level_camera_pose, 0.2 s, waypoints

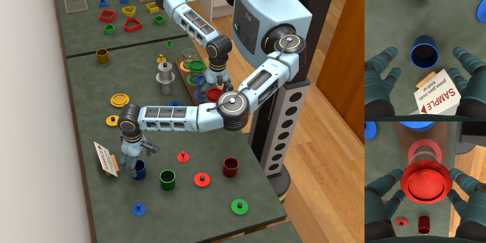R 126 997 1037, 0 100 0, 98 0 20, 66, tips 19 -40 131, 19 42 131, -19 43 131, -19 -41 131. L -154 1047 757, 0 100 0, -45 0 -89, 80, tips 19 48 131, 19 -48 131, -19 -49 131, -19 48 131. Base. Camera 1128, 0 74 67, 100 0 0
R531749509500600500598500520066t500500500i500500500m500500500r500500500 L461762439500600500455500411080t500500500i500500500m500500500r500500500 B500500500

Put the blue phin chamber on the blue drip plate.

R531749510500600500598500520051t500503500i500494500m500493500r500507500 L462762440500600500455500411080i500499500
